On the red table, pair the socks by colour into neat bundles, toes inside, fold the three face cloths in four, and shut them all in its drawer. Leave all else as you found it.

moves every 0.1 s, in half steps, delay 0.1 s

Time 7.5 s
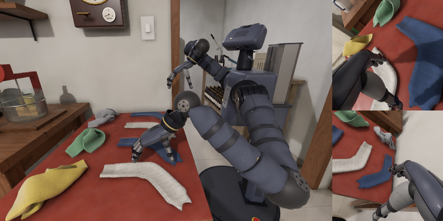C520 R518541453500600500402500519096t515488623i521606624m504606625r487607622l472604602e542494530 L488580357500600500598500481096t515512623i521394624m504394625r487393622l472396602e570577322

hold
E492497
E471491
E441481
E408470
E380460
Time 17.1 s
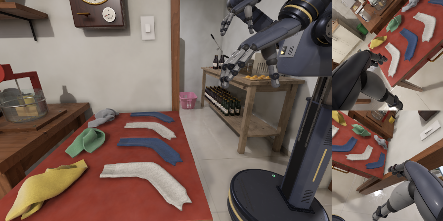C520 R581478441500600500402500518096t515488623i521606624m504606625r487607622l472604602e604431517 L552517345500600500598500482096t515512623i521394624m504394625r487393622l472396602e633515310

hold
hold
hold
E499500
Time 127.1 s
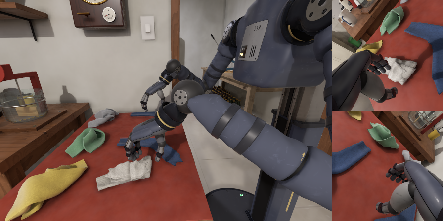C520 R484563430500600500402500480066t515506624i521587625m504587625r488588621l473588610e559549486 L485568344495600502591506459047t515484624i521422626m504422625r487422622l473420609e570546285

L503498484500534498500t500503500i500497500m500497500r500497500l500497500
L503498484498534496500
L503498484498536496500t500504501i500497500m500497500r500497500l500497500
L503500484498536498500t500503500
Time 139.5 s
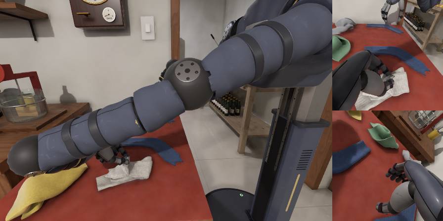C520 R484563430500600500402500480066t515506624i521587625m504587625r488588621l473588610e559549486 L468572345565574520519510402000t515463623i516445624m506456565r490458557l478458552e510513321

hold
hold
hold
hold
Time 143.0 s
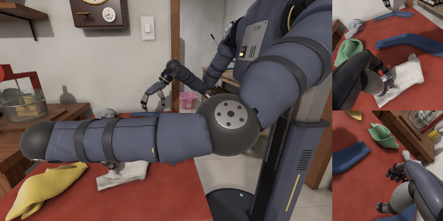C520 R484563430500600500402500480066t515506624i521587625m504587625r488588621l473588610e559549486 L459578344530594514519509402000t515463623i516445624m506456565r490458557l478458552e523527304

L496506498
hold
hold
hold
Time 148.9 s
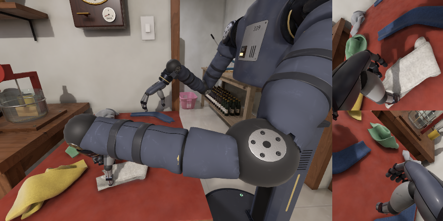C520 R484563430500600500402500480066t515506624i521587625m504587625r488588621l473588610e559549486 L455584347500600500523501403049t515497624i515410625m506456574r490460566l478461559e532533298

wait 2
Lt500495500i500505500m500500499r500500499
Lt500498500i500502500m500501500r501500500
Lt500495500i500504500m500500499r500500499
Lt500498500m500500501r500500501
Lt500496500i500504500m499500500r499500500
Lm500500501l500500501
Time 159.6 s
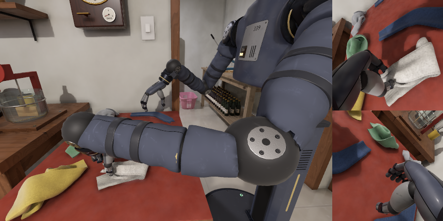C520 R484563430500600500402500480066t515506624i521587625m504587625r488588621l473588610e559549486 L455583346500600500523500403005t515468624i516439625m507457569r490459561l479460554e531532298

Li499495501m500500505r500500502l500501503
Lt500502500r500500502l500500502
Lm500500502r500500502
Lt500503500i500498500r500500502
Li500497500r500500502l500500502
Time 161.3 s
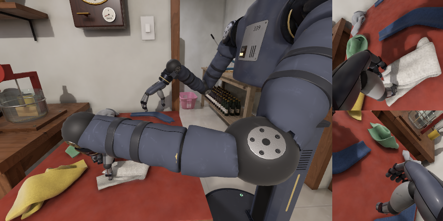C520 R484563430500600500402500480066t515506624i521587625m504587625r488588621l473588610e559549486 L455583346500600500523500403025t515481624i515425626m506456575r490459566l479461559e531532298

hold
hold
Lt500503500i500497500
hold
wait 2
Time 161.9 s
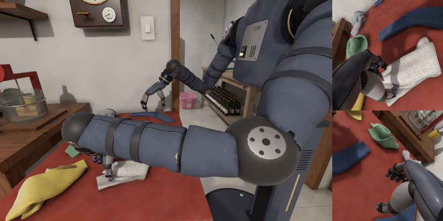C520 R484563430500600500402500480066t515506624i521587625m504587625r488588621l473588610e559549486 L455583346500600500523500403030t515484624i515422626m506456575r490459566l479461559e531532298

Lt500503500i500497500
Lt500503500i500496500
Lt500503500
hold
Lt500504500i500497500
hold
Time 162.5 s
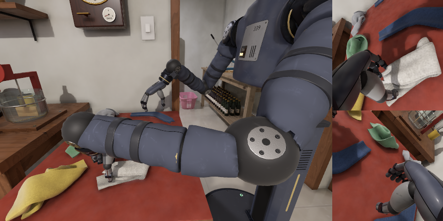C520 R484563430500600500402500480066t515506624i521587625m504587625r488588621l473588610e559549486 L455583346500600500523500403036t515488624i515418626m506456575r490459566l479461559e531532298

hold
hold
Lt500503500i500496500
Lt500503500
hold
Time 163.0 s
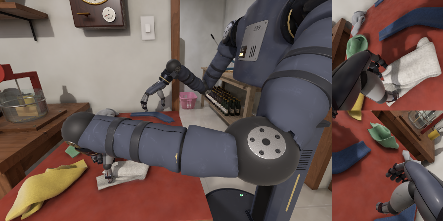C520 R484563430500600500402500480066t515506624i521587625m504587625r488588621l473588610e559549486 L455583346500600500523500403043t515492624i515413626m506456575r490459566l479461559e531532298

hold
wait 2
L498488498t500502500i500499500
L498476498t500503500i500498500
L496468496
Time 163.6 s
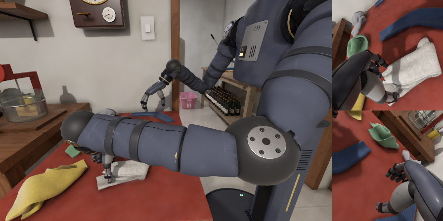C520 R484563430500600500402500480066t515506624i521587625m504587625r488588621l473588610e559549486 L455580346500600500523500403046t515495625i515412626m506456575r490459566l479461559e531532297

L498470496t500501500
L498482498
L500494500
hold
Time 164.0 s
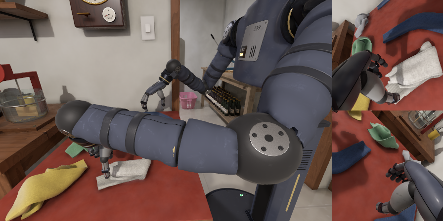C520 R484563430500600500402500480066t515506624i521587625m504587625r488588621l473588610e559549486 L454576346500600500523500403047t515496625i515411626m506456575r490459566l479461559e531530296

hold
L498502500500498500500t500499500
L494504502500496500500t500494500i500504500m500500498r500500499l500500499
L490510505500492500500t500496500i500503500m500500499r500500501l500501500
L488514507500490500500t500496500
L490520505500492500500t500496500i500503500m500500501r500500501l500500501
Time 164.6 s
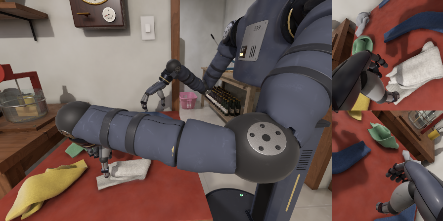C520 R484563430500600500402500480066t515506624i521587625m504587625r488588621l473588610e559549486 L453578346500600500527500404042t515492625i515414626m506456573r490460566l479461559e530531298

L492522504
L496522504500498502500t500497500i500503500
L498520502t500498500i500504500
L500516500t500499500i500501500
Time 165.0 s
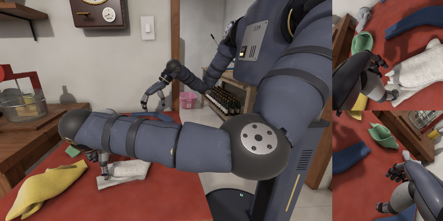C520 R484563431500600500402500480066t515506624i521587625m504587625r488588621l473588610e559549486 L451582347500600500530500404037t515488625i515417626m506456574r490460566l479461560e530532300

L500510500t500494499i500506499m500500498r500500498l500500498
Lt500499500i500501500m501500500r500500499l501500500
Lt500495500i500506500m500500499r500500499l500500499
L500500500t500502500i500499500m500500501r500500501l500500501
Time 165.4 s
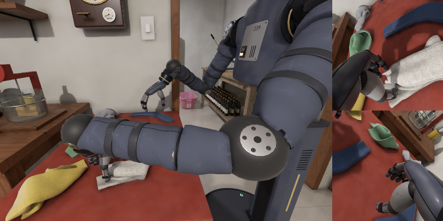C520 R484563430500600500402500480066t515506624i521587625m504587625r488588621l473588610e559549486 L451584347500600500530501405032t515485624i515421625m507456573r490460565l479461559e530533300

Lt500502500
Lt500501500i500499500
Lt500499500i500501500
Lt500496500i500504500
Lt500496500i500504500r500500499l501500499
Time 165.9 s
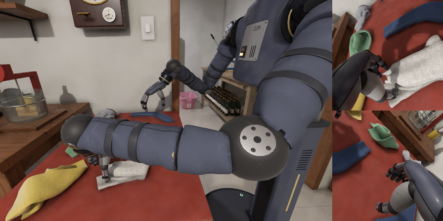C520 R484563430500600500402500480066t515506624i521587625m504587625r488588621l473588610e559549486 L451584347500600500530501405031t515485624i515422625m506456574r490460566l478461560e530533300

Li500502500r500501500l501500500
Lt500496500i500504500r500500499
Lt500498500i500502500r500500501
Lt500497500i500504500r500499500
hold
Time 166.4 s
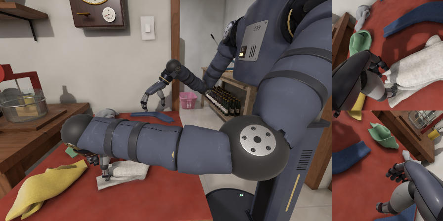C520 R484563430500600500402500480066t515506624i521587625m504587625r488588621l473588610e559549486 L451584347500600500530501404023t515480624i515427625m506456574r490460566l479461560e530533300

Lt500497500i500504500
Lt500493499i500508499m500500497r500500497l500500498
Lt500499500i500502500m499500500r500501500l499500500
Lt500494499i500506499m500500499r500500499l500500499
Lt500501500i499500500m500500502r500500502l500500501
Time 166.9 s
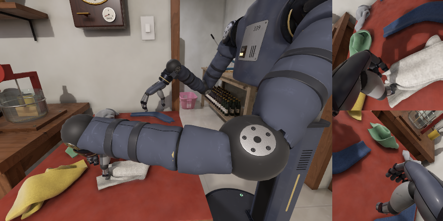C520 R484563430500600500402500480066t515506624i521587625m504587625r488588621l473588610e559549486 L451584347500600500530501404014t515474624i515434625m506457573r490460565l479461559e530533300

Lt500496499i500505499m500500499r500500499l501500499
Lt500502500i500499500m500500501r500500501l500500501
Lt500497500i501504500m500500499r500500499l500500499
Lt500500501i500499501m500500502r500500501l500500501
Lt500499500i500501500m500500501
Lt500494499i500506498m500500499r500500498l500500499
Lt500497500i500501500m500499500r500500501l500500501
Li500502500r499500500l501500500
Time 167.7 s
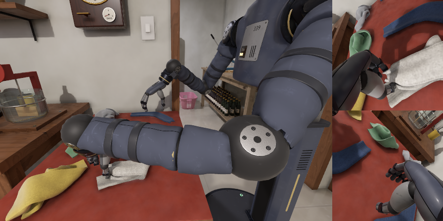C520 R484563430500600500402500480066t515506624i521587625m504587625r488588621l473588610e559549486 L451584347500600500530501404007t515469623i516439624m506457573r490460565l478461559e530533300

Lt500496499i500504499m500500498r500500499l501500498
Lt501494498i501507498m500500497r500500497
Lr500500497
Lm500500497r500500497l501500497
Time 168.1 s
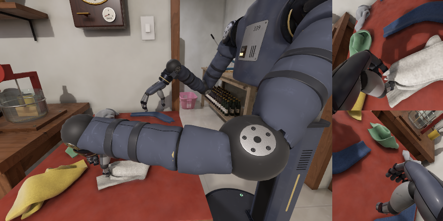C520 R484563430500600500402500480066t515506624i521587625m504587625r488588621l473588610e559549486 L451584347500600500530501404000t516465622i517443623m506456571r490460563l479461557e530533300

Lm500500497r500500497
Lt500499500i500501500m500500497
Lm500500497r500500497l500500498
Li500501500m500500497l500500498
Lt500499500i500501500m500500497r500499497
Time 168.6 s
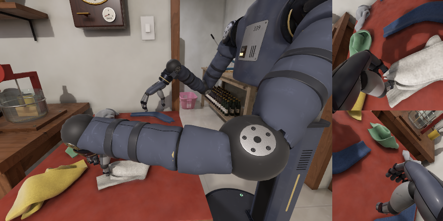C520 R484563430500600500402500480066t515506624i521587625m504587625r488588621l473588610e559549486 L451584347500600500530501404000t516463622i517445623m506456567r490460559l479461554e530533300

Li500501500m500500497l500499498
Lt500498500i500501500m500499498
Li500501500m500499498r499499499
Li500501500l500499499
Li500501500r499499499
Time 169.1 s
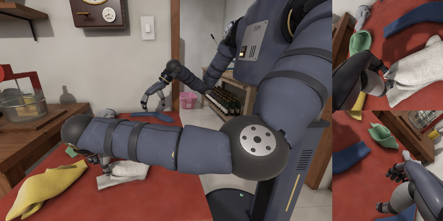C520 R484563430500600500402500480066t515506624i521587625m504587625r488588621l473588610e559549486 L451584347500600500530501404000t516461622i517447623m507455562r490458556l478459551e530533300

Lt500499500i500501500r500498499
Li500501500l500499500
Lt499498500i500502500
hold
hold
Lt500497500i500503499
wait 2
L502496500t500497499i500503499
L502492500
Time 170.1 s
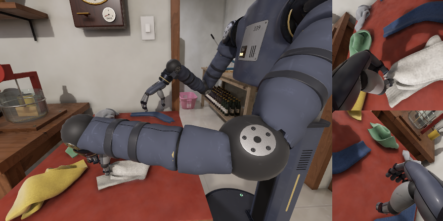C520 R484563430500600500402500480066t515506624i521587625m504587625r488588621l473588610e559549486 L451584347500600500530501404000t516459623i517448623m507455562r490457556l478458551e530533300

L504486500
L508480500
L512474501
L514474501
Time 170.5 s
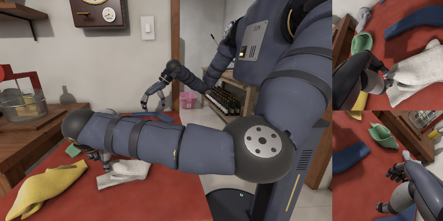C520 R484563430500600500402500480066t515506624i521587625m504587625r488588621l473588610e559549486 L453580347499600500530501405000t515460623i517448623m507455562r490457556l478458551e531532298

L516474501
L518478501
L518480503
L520482505
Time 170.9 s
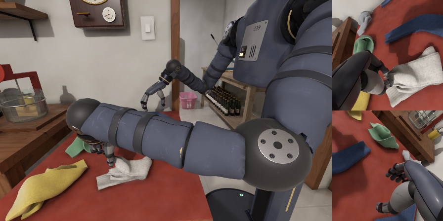C520 R484563430500600500402500480066t515506624i521587625m504587625r488588621l473588610e559549486 L456575348499600500530501404000t515460623i517448624m507455562r490457556l478458551e533532295

L524482505
L526484505500500498500
L526488505
L522490505
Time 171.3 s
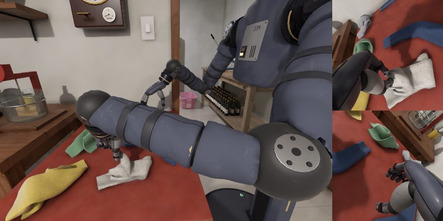C520 R484563430500600500402500480066t515506624i521587625m504587625r488588621l473588610e559549486 L462572349500600500530500405000t515460623i517448624m507455562r490457556l478458551e536532291

L516494505
L510496503
L506498502500500500500
hold
